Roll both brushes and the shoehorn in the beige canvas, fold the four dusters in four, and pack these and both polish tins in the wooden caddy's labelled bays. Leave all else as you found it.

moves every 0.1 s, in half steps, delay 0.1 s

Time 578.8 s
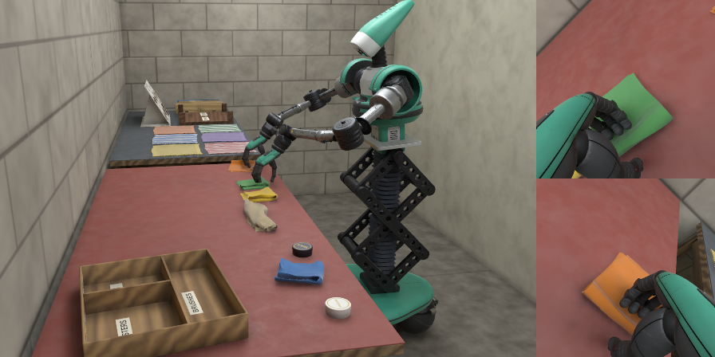C517 R487660845506600501401506486041t515519624i521575625m504575625r487575622l472577609e560594916 L499659782506600501598494518040t515480624i521425625m504426625r487425622l472423609e573598717

R536502505498496498500 L533502507500502498500i500502501
R536504505500496498500 L535502507
R536502505500496498500 L535502507
R536502505500496498500i500499500 L535502507498502498500
R536502505500496498500 L535502509i500501499
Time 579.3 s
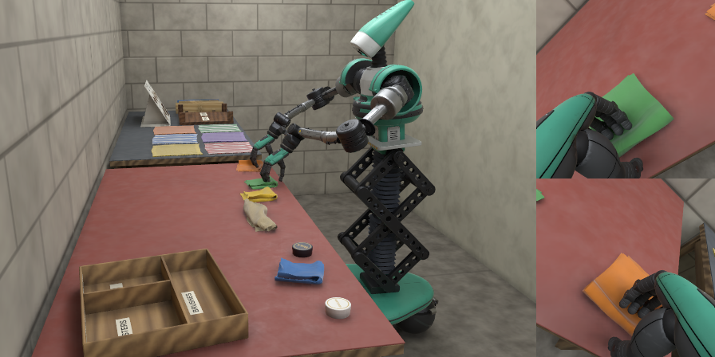C517 R496659847507600501402507482040t515519624i521575626m504574626r487575622l472577609e564592921 L508659784506600501598493517040t515480624i521426626m504426625r487425622l472423609e576599714

R534502505500496498500i500499499m500500499 L533502509500502500500
R532502504500496498500 L531502506
R532502504 L529500506500502498500
R527500506500498500500 L527500508
R524500503500496500500 L523502507
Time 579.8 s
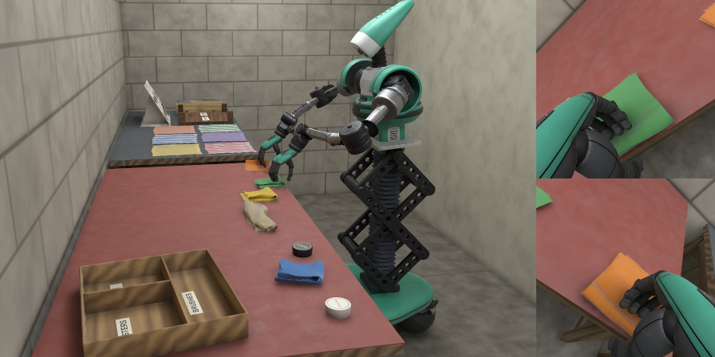C517 R505659848507600502402507479040t515519624i521574625m504574625r487575622l472577609e569590925 L517659786507600501599493515039t515480624i521426625m504426625r487425622l472423609e578600713

R520502502 L520502504
R516502501 L516502503500502500500
R512502502 L510502502m499500500
R508502502500498498500 L506502501
L504502501
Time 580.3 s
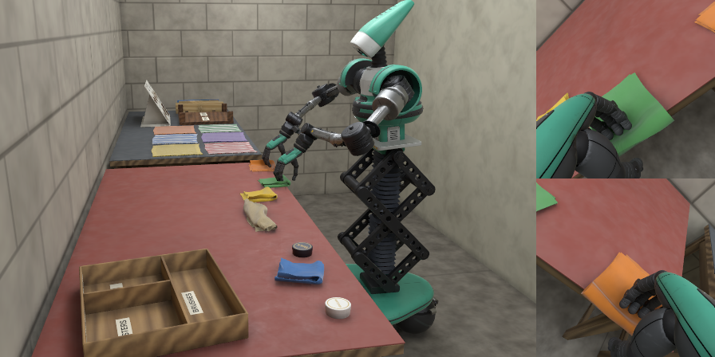C517 R509659848507600502403507478040t515519624i521574625m504574625r487575622l472577609e570589926 L521659787507600501599493514039t515480624i521426625m504426625r487425622l472423609e580601712

Ri500500501m500501501 Li501500500
hold
hold
R504502501 L504502501
R508502502 L506502501m501499500
R508504502 L508502502i500501500
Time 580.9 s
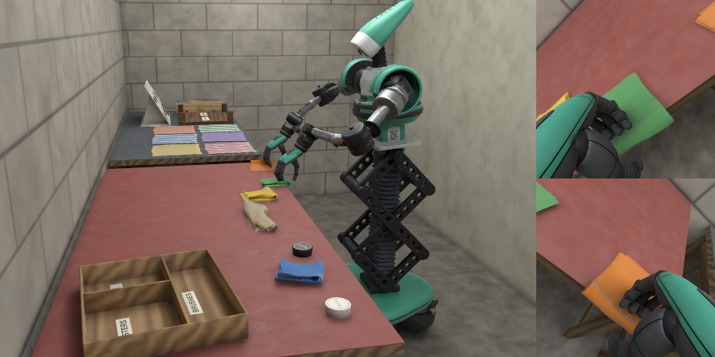C517 R510659848507600502403507477041t515519624i521575626m504575626r487575622l472577609e571589927 L522659787507600501599493514040t515480624i522426625m503426625r487425622l472423609e580601712

R508504502i500499499 L508502502
Rm500499500 Li499501500
R504502501498500500500t500498500i500502499m500502500r500502500l500502500 Lt500504500i499497500m500497500r500497500l500496500
R504498501497500505500t500493500i500509500m500508500r500507500l500506500 L502498500499500504500t500508500i499492500m500491500r500493500l500492500
R508494502498500510500t500493500i500510500m500510500 L506494501498500510500i499491500m500490501l500494500
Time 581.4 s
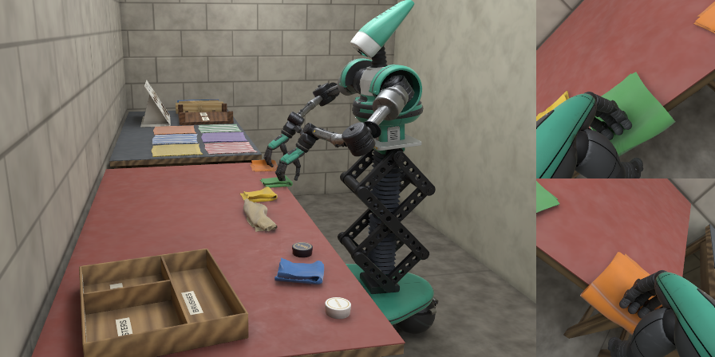C517 R511659849506600501403506477042t515518624i521575625m504576625r487576622l472578609e572588928 L523659788506600501599494514043t515482624i521425625m504424625r487423622l472421609e580601712

R508492502497500514500i500506500m500509500l500505500 L508492502497500516500i500492500l500496500
R508492502496500518500i500501500m500502500 L508494500496500518500i500498500m500499500
R506494501496500520500i500499500m500498500 L506496501498500520500i501501500m500502499
R506500501494502521500 L506500501498500522500
R504504501493502523500 L504506501495502524500m500502500
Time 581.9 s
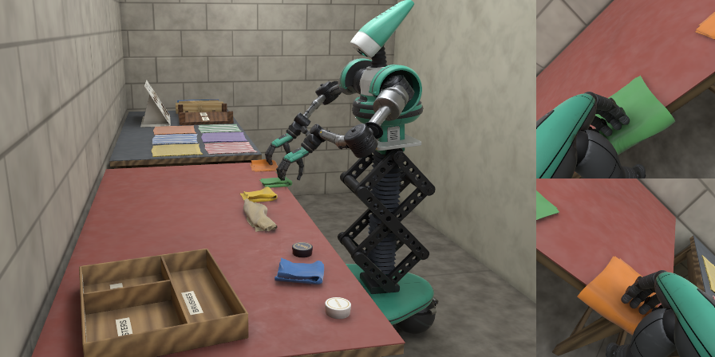C517 R513658849491600498403490477056t515512624i521583625m504583625r487582622l472585609e577587930 L524658788490600499598510514056t515488624i521417625m504417625r487418622l472415610e583603711

R500508500495500524500 L500508498495502524500i500501500
R500508500495500525500 L498508500497500524500e508508502
R500508500493500525500 L498510500497500526500e505508503
R498508500493500525500 L500510500497500526500
R498510500493500525500 L500510500495500525500
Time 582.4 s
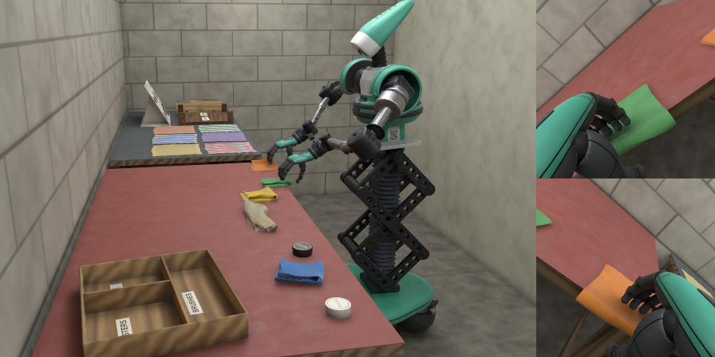C517 R512660849468594492408467479056t515512624i521582625m504582625r487582622l472585609e581589931 L523660788467594496594533513055t515488624i521418625m504418625r487418622l472415610e586606711

R498510500495500525500 L498508500495500525500
R498508500495500525500 L496508499497500524500
R496508501495500524500 L498510500498502522500
R496508499495500524500 L498508500498502522500
R496506499494500521500 L498508500496500522500
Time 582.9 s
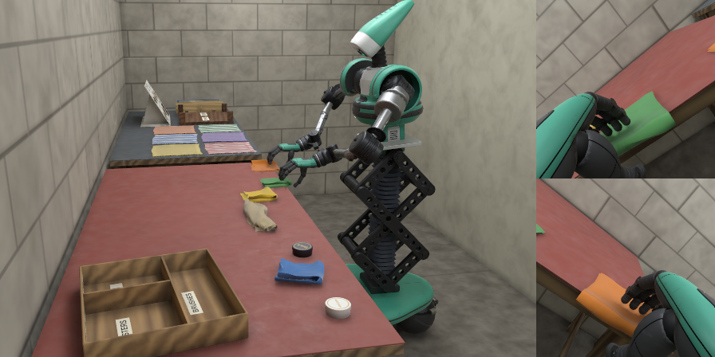C517 R510662849447584487418446481056t515512624i521582625m504582625r487582622l472585609e583595930 L522662787447584493584554511055t515488624i521418625m504418625r487418622l472415610e588610713

R496506499494500517500 L496506499496500520500e498508510
R496506499497500516500 L494506499499500516500
R494506499497500514500 L494504499500500512500
R490504498498500508500 L490504498498500508500
R486502497 L484502497
